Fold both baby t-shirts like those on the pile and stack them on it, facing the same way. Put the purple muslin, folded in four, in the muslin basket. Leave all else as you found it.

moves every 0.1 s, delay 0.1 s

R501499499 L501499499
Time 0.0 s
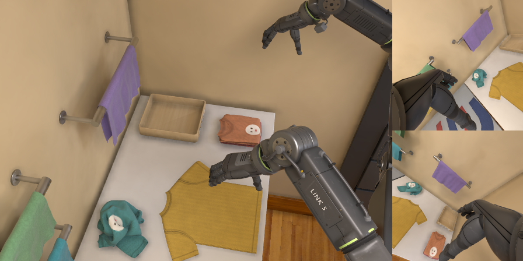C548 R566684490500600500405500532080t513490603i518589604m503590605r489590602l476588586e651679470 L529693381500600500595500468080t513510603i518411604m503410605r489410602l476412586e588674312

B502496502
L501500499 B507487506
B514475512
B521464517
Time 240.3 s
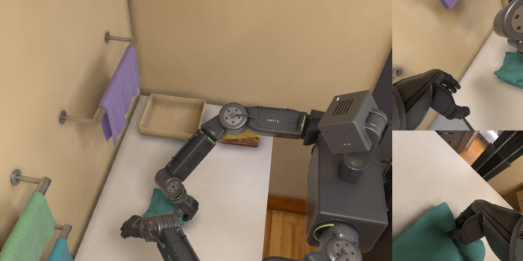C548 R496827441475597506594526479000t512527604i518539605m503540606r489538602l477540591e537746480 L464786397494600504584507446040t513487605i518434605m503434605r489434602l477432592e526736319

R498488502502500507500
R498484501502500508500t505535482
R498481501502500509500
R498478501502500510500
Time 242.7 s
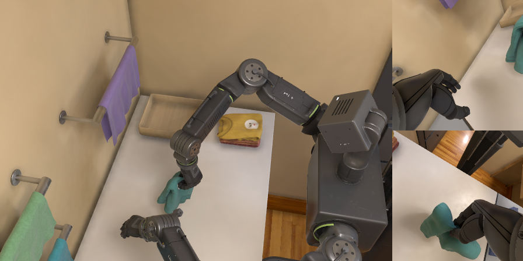C548 R495782445451583526574556461000t513529604i518540605m503539605r489538602l477540591e547713492 L464786397494600504584507446040t513487605i518434605m503434605r489434602l477432592e526736319

R501499501
hold
hold
hold
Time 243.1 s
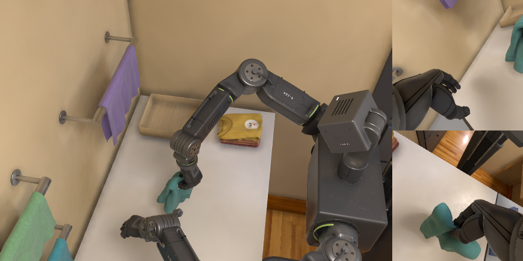C548 R495782445451583526574556462000t513529604i518540605m503539605r489538602l477540591e547713492 L464786397494600504584507446040t513487605i518434605m503434605r489434602l477432592e526736319

hold
hold
hold
hold
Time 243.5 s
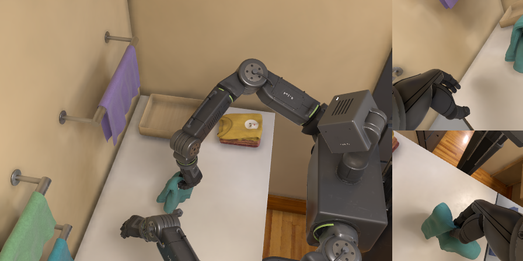C548 R495782445451583526574556462000t513529604i518540605m503539605r489538602l477540591e547713492 L464786397494600504584507446040t513487605i518434605m503434605r489434602l477432592e526736319

hold
hold
hold
hold
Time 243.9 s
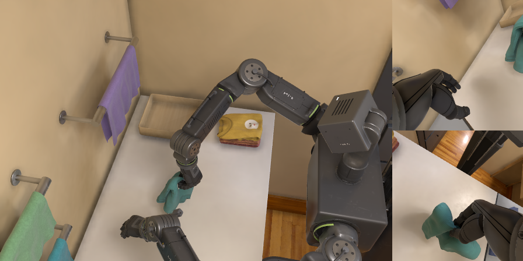C548 R495782445451583526574556462000t513529604i518540605m503539605r489538602l477540591e547713492 L464786397494600504584507446040t513487605i518434605m503434605r489434602l477432592e526736319

hold
B498500500
B487500500
B472500500
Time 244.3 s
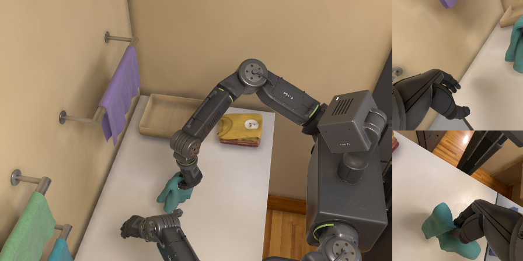C548 R496782445451583526574555461000t513529604i518540605m503539605r489538602l477540591e549713491 L465787397494600504584507446040t513487605i518434605m503434605r489434602l477432592e528736319

B459500500
B455500500
B461500500
B475500500
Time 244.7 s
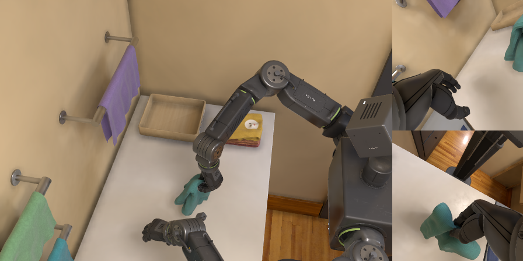C548 R516781441450583526573556462000t513529604i518540605m503539605r489538602l477540591e566712488 L485785393493600504584508446040t513487605i518434605m503434605r489434602l477432592e546736315

hold
hold
hold
hold
